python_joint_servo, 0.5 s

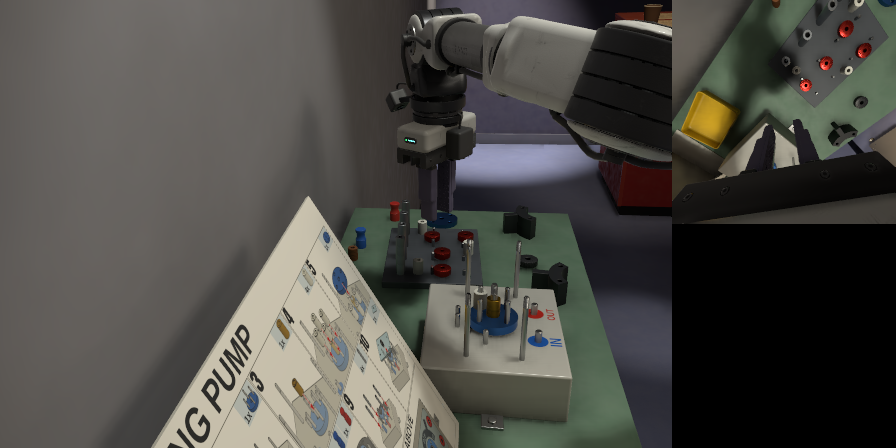R joints -41 110 86 109 69 88 -35, 681 -129 1001, -1 0 -100, -55 -84 0, 26. Torso joints 623. Base. Camera 645 715 1348, 19 -90 -40, -98 -18 -5
arm.servo_j([-0.708, 1.924, 1.502, 1.895, 1.206, 1.529, -0.612])
arm.gripper.move(0.026)
torso.move(0.623)
base.move(0.000, 0.000, 0.000)

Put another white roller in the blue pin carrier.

arm.servo_j([-0.483, 1.850, 1.687, 1.763, 1.310, 1.416, -0.877])
